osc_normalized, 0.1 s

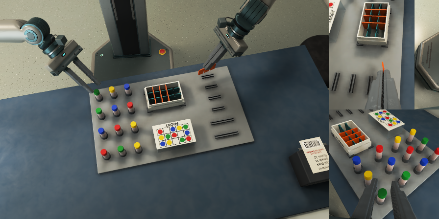R 532 -79 906, 42 57 -71, 80 -59 0, 28. L 466 350 899, 18 -46 -87, -93 -37 0, 1. Base. Camera 1053 152 1791, -42 2 -91, 6 100 0

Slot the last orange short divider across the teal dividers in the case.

[0.000, -0.001, -0.002, 0.000, 0.000, 0.000, 0.56, 0.024, -0.047, 0.015, 0.002, 0.002, 0.107, 1.00, 0.000, 0.000, 0.000]
